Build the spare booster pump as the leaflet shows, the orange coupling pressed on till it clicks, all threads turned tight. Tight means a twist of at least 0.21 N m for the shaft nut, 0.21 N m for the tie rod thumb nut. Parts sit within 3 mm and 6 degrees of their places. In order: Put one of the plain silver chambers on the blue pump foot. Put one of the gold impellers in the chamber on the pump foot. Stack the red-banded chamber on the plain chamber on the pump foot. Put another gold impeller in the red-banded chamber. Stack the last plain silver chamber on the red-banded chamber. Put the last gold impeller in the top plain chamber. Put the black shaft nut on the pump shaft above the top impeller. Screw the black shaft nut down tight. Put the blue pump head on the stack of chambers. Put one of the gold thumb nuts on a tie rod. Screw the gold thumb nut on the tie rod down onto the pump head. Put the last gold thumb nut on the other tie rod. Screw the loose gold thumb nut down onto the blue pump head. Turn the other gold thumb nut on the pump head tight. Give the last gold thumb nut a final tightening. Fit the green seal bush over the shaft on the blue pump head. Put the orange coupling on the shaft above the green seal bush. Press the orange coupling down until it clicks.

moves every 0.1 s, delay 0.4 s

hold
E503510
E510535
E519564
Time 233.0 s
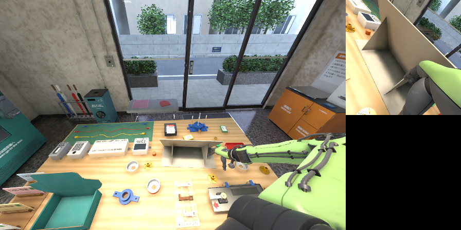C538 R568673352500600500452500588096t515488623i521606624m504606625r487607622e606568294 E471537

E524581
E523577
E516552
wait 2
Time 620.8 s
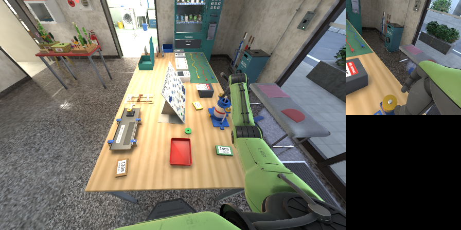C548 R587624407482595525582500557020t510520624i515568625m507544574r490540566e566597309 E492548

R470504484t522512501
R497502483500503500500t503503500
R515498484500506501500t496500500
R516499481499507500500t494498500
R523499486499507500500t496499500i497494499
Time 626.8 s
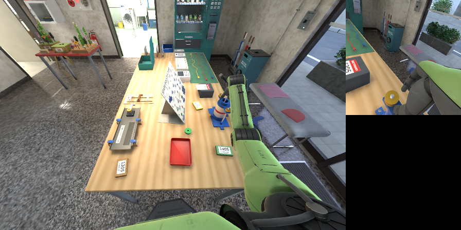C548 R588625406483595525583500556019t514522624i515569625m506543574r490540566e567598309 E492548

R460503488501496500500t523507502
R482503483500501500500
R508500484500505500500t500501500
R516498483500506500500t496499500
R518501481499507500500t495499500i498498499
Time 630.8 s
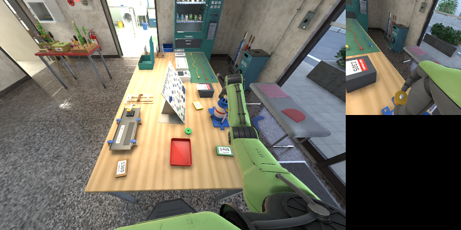C548 R581625406482595524579500561018t515523625i515570625m506543574r490540566e564601307 E492548

R482499502500496500500
R480499491
R494501487500501500500
R511500489500505500500
R516501485499507500500
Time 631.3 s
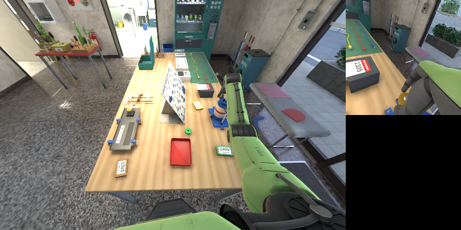C548 R577625409480595524577500564019t515523625i515570625m506543574r490540566e562600309 E492548

R518501481499507500500
R530500493499507500500i497490499
R537499511500505500500i498485499
R517499518500500500500i499495500
R492501515500496500500i500500499
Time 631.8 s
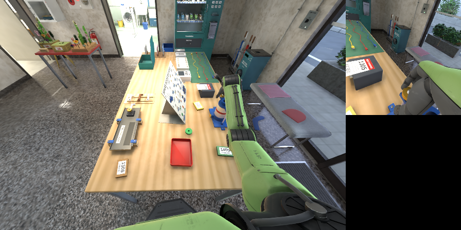C549 R578625402481595525580500560024t515523625i517581626m506543574r490540566e565604303 E492548

R486501515500494500500t505505500i500502500
R486502516501494500500t512505500
R472502503501495500500t518507501
R462501488501496500500t524512501
R482502482500501500500t513508500
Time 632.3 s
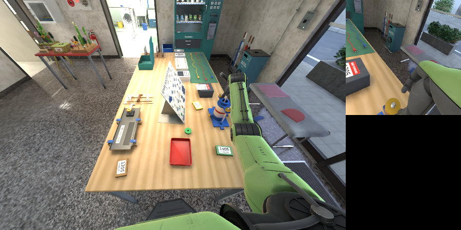C548 R584625409481595524580501560022t503519623i515569625m506543574r490540566e564596311 E492548

R509500484501505500500t499500500
R517499483500507500500t495498501
R517501480499507500500t495497500i498500499
R524500486499506500500
R530501495498505500500
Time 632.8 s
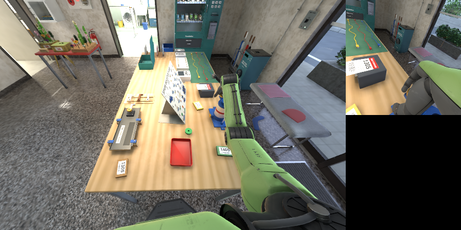C549 R575625405480595524577500564016t521526624i516571626m506544575r490540566e563603306 E492548

R527500500498503500500i493504500
R520500500499501500500i493512501
R517500497499501500500i492518502
Ri492523503
R517500493i491526504
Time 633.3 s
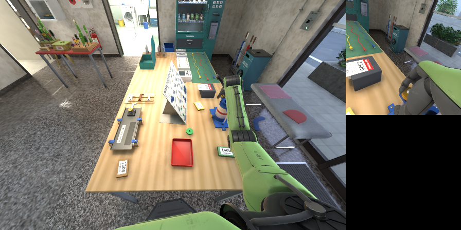C549 R579625405481595526580500560013t515523624i520558623m506544575r490540566e566602306 E492548

R517500493i489529503
R517500493i488532503
Ri488534502
Ri488537501
R519500493499502499500i488539500
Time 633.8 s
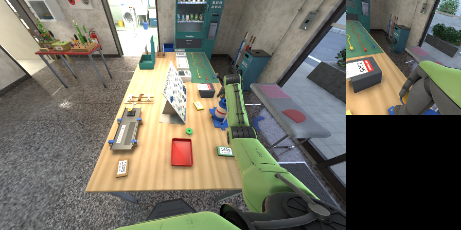C549 R579625407481595526579500561011t515523624i517555622m506544575r490540566e565601307 E492548

Ri488541499
Ri488542499
Ri488542499
Rt500497500i488545498
Rt500493500i489549496
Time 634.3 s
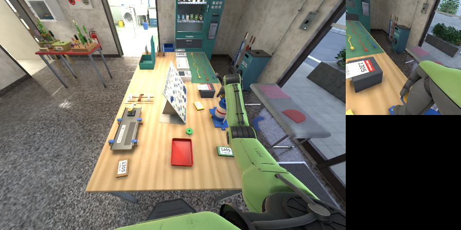C549 R578625407480595525579500562013t515523624i516558623m506544575r490540566e565601307 E492548

Ri489549496
Ri496519497
R500501500i503480503
R492499501500499500500i504473504
R493498501i504480502
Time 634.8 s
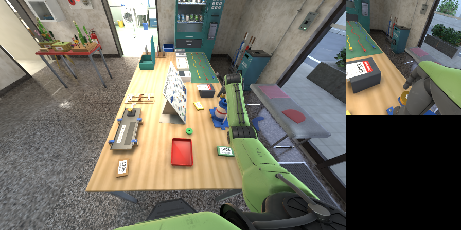C548 R581625406482595525580500560041t515518624i511603622m506544575r490540566e565601307 E492548

hold
hold
R501501499
R500500499
R501499499500501500500
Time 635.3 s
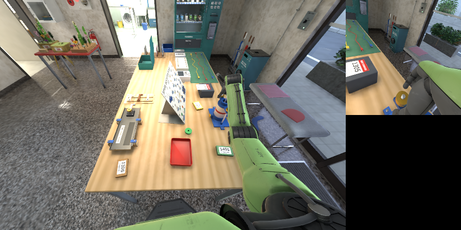C548 R580625406481595525579500561030t515516624i515579625m506544575r490540566e564601308 E492548

hold
R501500500500500500500
hold
hold
hold
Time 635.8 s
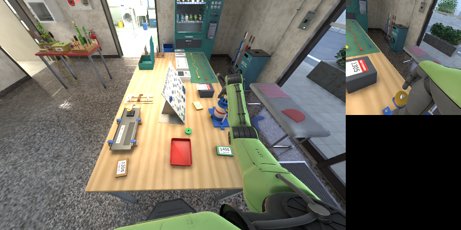C548 R581625406481595525580500560029t515516624i515578625m506544575r490540566e564601307 E492548

hold
hold
hold
hold
hold
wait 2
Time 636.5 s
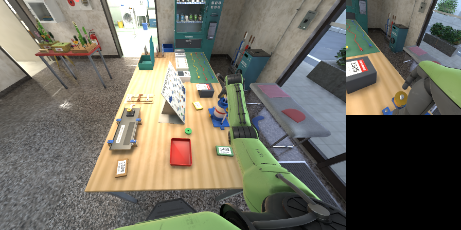C548 R581625406481595525580500560029t515516624i515578625m506544575r490540566e564601307 E492548

R501501498497497498500
R502501498495495496500
R503500498494493495500
R503500497494492494500
R502500497495492495500
R502500498496494496500
R501501499497497498500t498500500
Rt497500500
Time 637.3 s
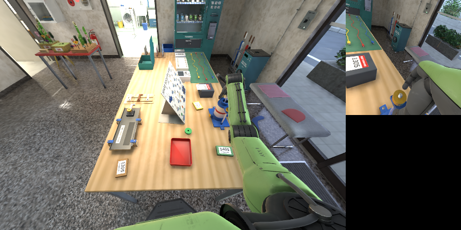C548 R582626405485598516574500567029t515516624i515578625m506544575r490540566e564599309 E492548

R500501500
hold
Rt507498500i505495500
Rt520502500i506487501
Rt520514500
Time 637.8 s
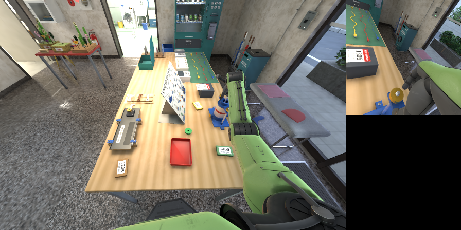C548 R583626404489599510569501572029t516517624i515578625m506544575r490540566e564597310 E492548

Rt518514499i501490500
Rt503511499
Rt496505500i500492498
Rt491506500
Rt491507500
hold
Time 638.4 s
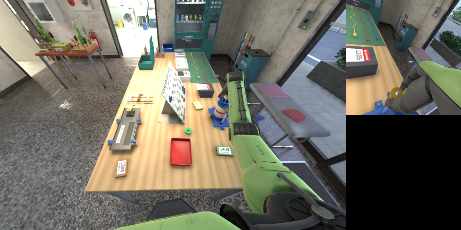C548 R583626404489599510569501572012t538528624i521566626m506544575r490540566e564597309 E492548

Rt495508499
Rt498508499
Rt501508499i500492498
hold
hold
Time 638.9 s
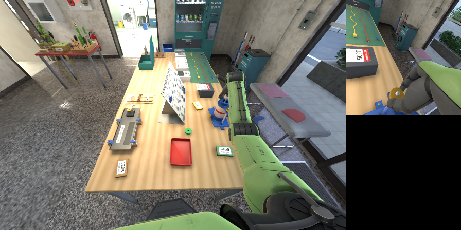C548 R583626404489599510569500572012t533528625i521566626m506544575r490540566e564598309 E492548

R500500499
R501500498
R502500498500501500500
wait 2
Rt503511497i499488499
Rt504517495
Rt501522493
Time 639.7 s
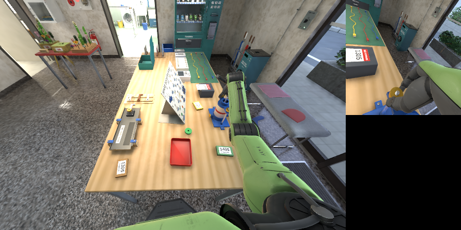C548 R583626403489599510570500572012t535528625i521566626m506544575r490540566e565598309 E492548

Rt500527491
R500500500t499530489
Rt499532488
hold
hold
hold
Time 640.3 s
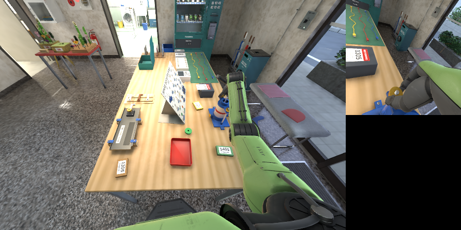C548 R583626403489599510570500572009t538531624i521566628m506544575r490540566e565598309 E492548

Rt497494500i500504500
Rt491478499i500508499
Rt489480498i500510499
Ri500507499
Rt498497500i500501499
Rt502504502i500498499
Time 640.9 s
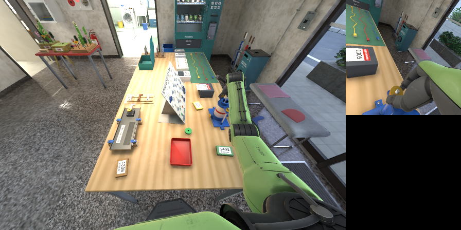C548 R583626403489599510570500572016t535526624i521571628m506544575r490540566e565598309 E492548

Rt502506502i500498499
Ri500499499
R500500500t500503500
hold
hold
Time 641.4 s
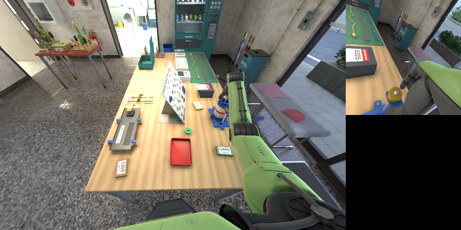C548 R583626403489599510570500571028t529516624i521575626m506544575r490540566e565598309 E492548

R499499500502499499500
R499499500503499498500
R499499500503499498500
R499498501503499499500
hold
hold
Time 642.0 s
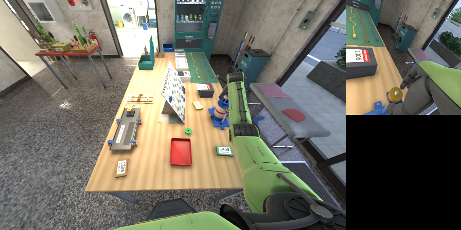C548 R583626403490599513569498572025t529519624i521575626m506544575r490540566e565599308 E492548

Rt502506500i500494500
Rt502512500i500487500
hold
hold
Rt500509499i500494498
Rt500513498i500493498
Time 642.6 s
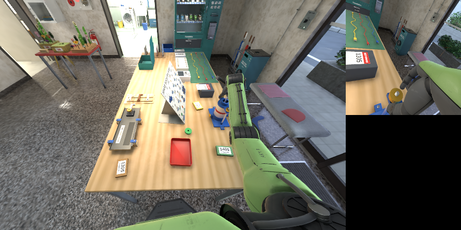C548 R583625404491598515569495573020t530522624i521572626m506544575r490540566e565600307 E492548

Rt499517496
Rt500519494
Rt502521492
Rt502521492
hold
hold
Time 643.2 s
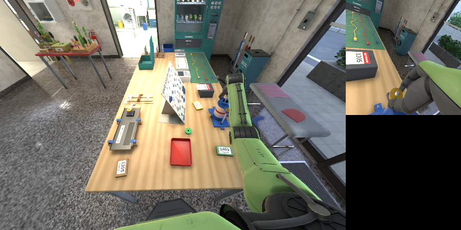C548 R583625404491598515569495573011t530529625i522567626m506544575r490540566e565600307 E492548

R502500501
R503500500
hold
R503500501500501500500
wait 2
Rt504507500i499488499
Rt509507499
hold
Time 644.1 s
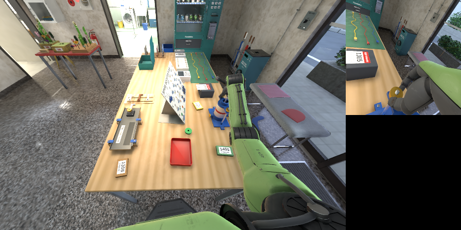C548 R583626403491598515569495573010t532530624i522568627m506544575r490540566e566601307 E492548

Rt508510497i499492498
Rt506509498i499493499
Ri500493499
Rt504506499
hold
R500501499500500500500
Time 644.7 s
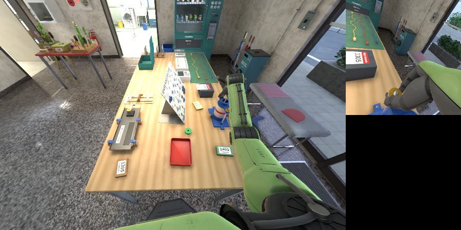C548 R583625404491598515569495573011t540528625i521564627m506544575r490540566e565601307 E492548

R499501499t497504500i500493498
Rt494503501i499492499
Rt492503501i499490498
Rt487491502i500505500
Rt479478501i501510500
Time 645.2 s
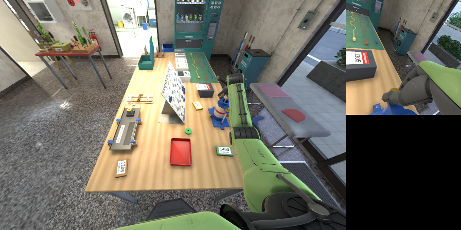C548 R583625403491598516569495572007t546531624i522564628m506544575r490540566e565601307 E492548

Rt478482499
R500499500t481483497i500510499
Rt495496498
Ri499501499
Rt505503501
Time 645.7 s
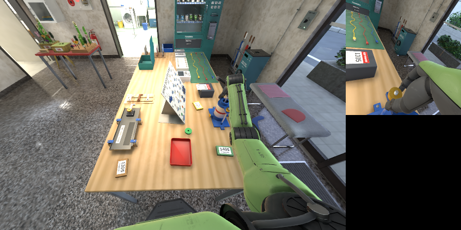C548 R583626403491598515569495572027t526515626i522572628m506544575r490540566e566601307 E492548

Rt509503501i500498500
Rt512502501
Rt511501500
Rt501501500i500500499
Rt493501501i499501499
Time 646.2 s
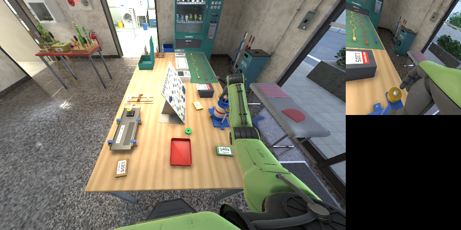C548 R583625403491598515569495572031t525513625i521575627m506544575r490540566e565601307 E492548

Rt491501501
R499498500t484502499i494500499
R497489502t489506499i495496499
R496479503500499500500t492517496i497484496m501500497r500500498
R495472498t500526493i502475493r500500497
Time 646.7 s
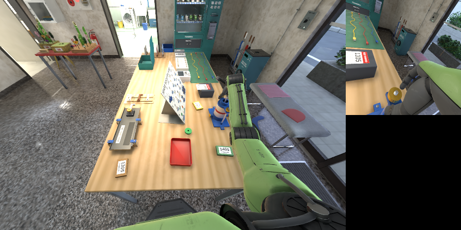C548 R583625403491598515569495572030t527514626i521575626m506544575r490540566e565601307 E492548

R495471489500501500500t499498500i499505501m500500501r500500501
R499473475500506500500i498514503m500500502
R502479462501510501500
R502490460502514503500
R501501464504516505500
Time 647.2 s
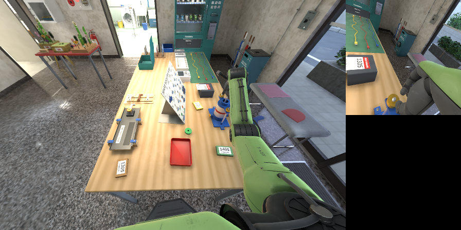C548 R581614402491598516569495572001t517535621i517558622m507543572r490540564e566598308 E492548

R500509470505517506500t500499500
R500513474506516507500
R499516476507515506500
R499518477508514506500
R499520480508512505500
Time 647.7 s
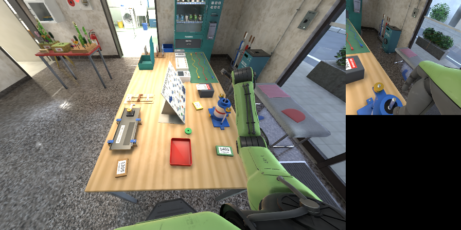C548 R582610383490596524585496552024t515520624i515574625m507544574r490540566e573607298 E492548

R499521484506508504500
R499521491503504503500
R499519497501500501500
R499512500
R500504500
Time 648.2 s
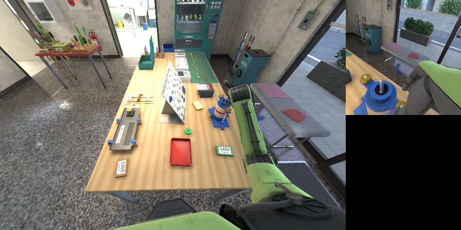C548 R581620372488591540595499531024t515519624i515574625m507544574r490540566e579616284 E492548

R500501500500500500500
hold
R499500501t500504500i500496500
R497500508500498500500t500511498i501490498m500500499r500500499
R494500514501495500500t500503500i500497500m499500500r500499500
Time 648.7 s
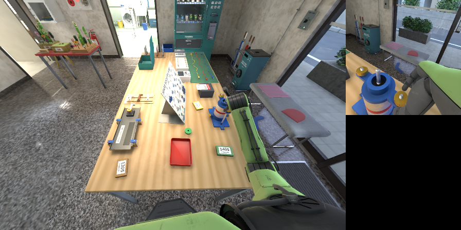C548 R581625371487590541595500530024t515519624i515574625m507544574r490540566e579618280 E492548

R484499508501493500500t501511498i501489498m500500499r500500499
R478499498500493500500t502521494i503479494m500500497r500500497
R491500490500499500500t500497501i500503501m500500501r500501500
R506500485500505500500i498510502r500500501
R509501481500506500500i497519504r500500502
R512504479499507500500i496521504
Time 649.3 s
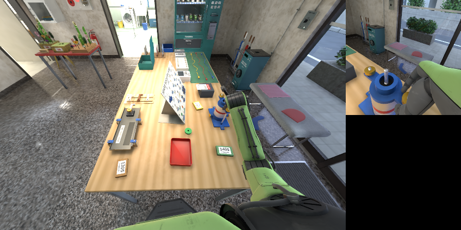C549 R576625375483590541593500538009t516530623i516565624m506543573r490540565e575619282 E492548

R532504483498512500500t500498500i496523503
R548503496498516500500i495530505
R532505512498508500500i493536506
R502504521499497500500i498507500
R489499521501493500500i501491499
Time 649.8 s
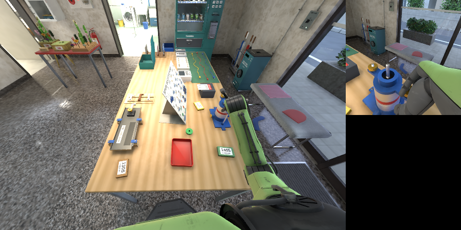C549 R579625368486589543595500531008t515524624i518550620m506543574r490540566e582619276 E492548

R491500520501494500500t512497502i502487499
R489502515501494500500
R486503506501495500500t522501503
R493502494500499500500t517506500
R501498484501503500500t502502500
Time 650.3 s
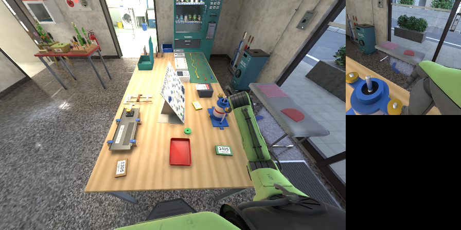C548 R585625375488590542596500528018t498526621i514576625m506543574r490540566e579617285 E492548

R503497487501503500500t497501500
R502500496t494501500
R501502501
hold
R500499499
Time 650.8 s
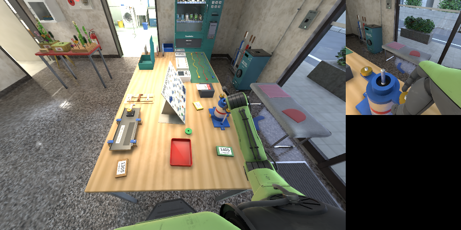C548 R581625372487590542595500531019t520523625i515571625m506543574r490540566e579618280 E492548

R500498499497498498500
R500499499493495497500
R500500500491493495500
R501499499490491493500
R502499498489489493500
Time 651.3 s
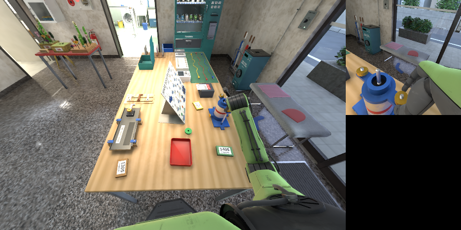C548 R581625371487590542595500531019t515523624i515571625m506543574r490540566e579618280 E492548

R501500498490489493500
R500500499493490494500
R500500500495493496500
R501499500497497498500
hold
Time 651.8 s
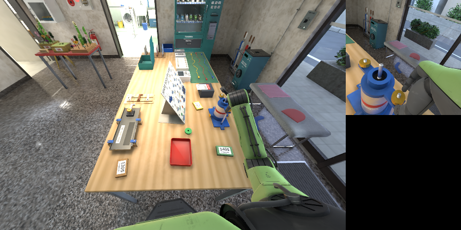C548 R582625370492597523589496546019t515523624i515571625m506543574r490540566e578616284 E492548

hold
hold
R499500500t515507500i506491500
hold
Rt512506500
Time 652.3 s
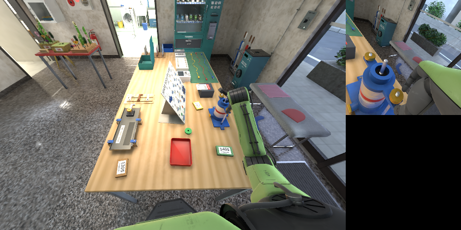C548 R583625370496599516584495554019t515523624i515571625m506543574r490540566e577616285 E492548

Rt510509498i502494500
Rt512510497i502490499
Rt513510497i501487498
Rt511509497i500485497
Rt504507498i499486497
Rt494505500i500489497
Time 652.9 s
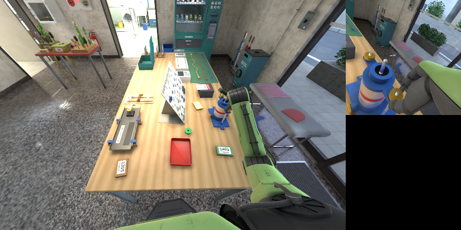C548 R583625369496599516584495554012t531527625i521566626m506543574r490540566e577616285 E492548

hold
hold
hold
Rt491493501i501507501
Rt486480499i501513500
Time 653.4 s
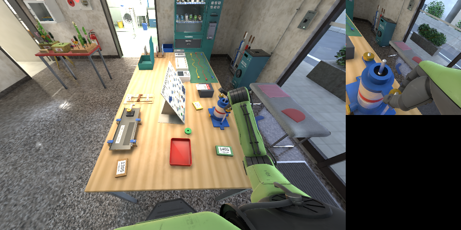C548 R583625370496599516584495553010t541529624i523563627m506543574r490540566e577616285 E492548

Rt487479498i500512500
Rt492485498i499508499
Rt496501500i498500499
R501500500t497509502i498497499
Rt498511501i498497499
